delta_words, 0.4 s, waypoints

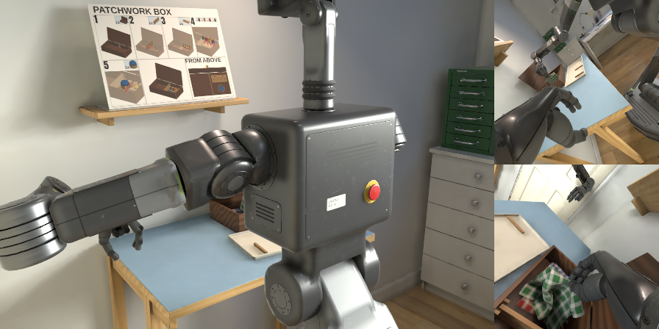R -2 488 1489, -25 97 -7, -74 -24 -63, 0, tips 17 43 123, 24 55 125, 6 53 123, -10 43 56, -22 42 51. L -303 472 981, 19 97 14, -77 24 -60, 40, tips 15 -19 124, 24 -74 125, 6 -75 125, -10 -40 66, -21 -39 59. Base. Camera 604, 0 26 97, 100 2 0

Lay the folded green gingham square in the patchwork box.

R left 23 down 20 near 16 tipnear 1 tipleft 3t500512495i498492497m500496498r500500500l501500500 L right 0 open 1t500500500i500500500m500500500r500500500l500500500 B500500500
